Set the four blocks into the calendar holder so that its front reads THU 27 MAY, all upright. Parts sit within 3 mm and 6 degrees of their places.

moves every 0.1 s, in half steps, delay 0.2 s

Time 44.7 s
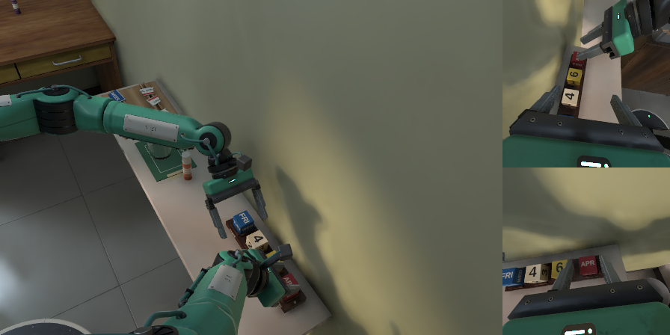C548 R536700352561570538552500415051e486595268 L511692376537571440414501448100e399654429

hold
hold
R488492496500500500540
R477486489500500500540
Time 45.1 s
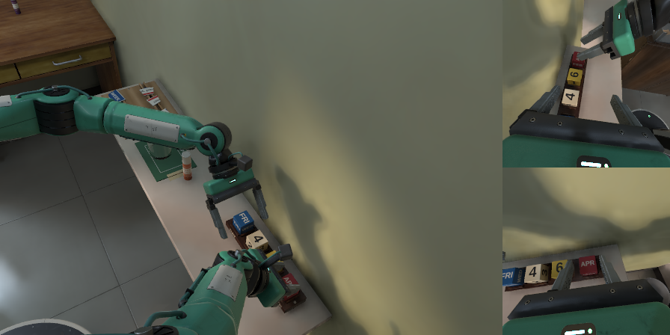C548 R536700352561570538552500415051e486595268 L512692376537571440414500448100e399654428

R459472476500500500536
R444460467
R441456465
R444460467
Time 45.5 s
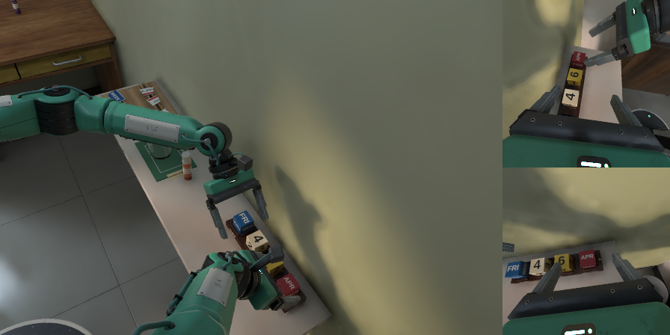C548 R530696349561570538552500415100e484592264 L512692376537571440414500448100e399654428

R461474478
R479486489
Re501502494
hold
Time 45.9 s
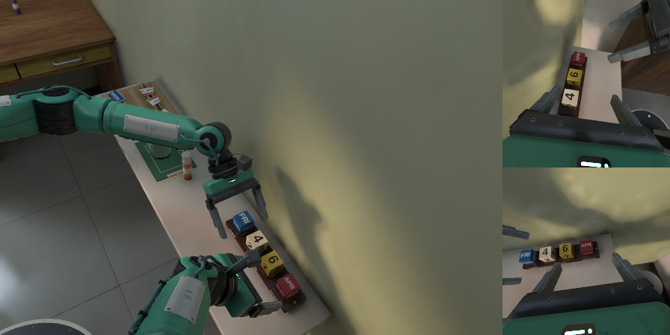C548 R520689343561570538553500415100e478586256 L511692376537571440414501448100e399654428

R496498499
hold
hold
hold
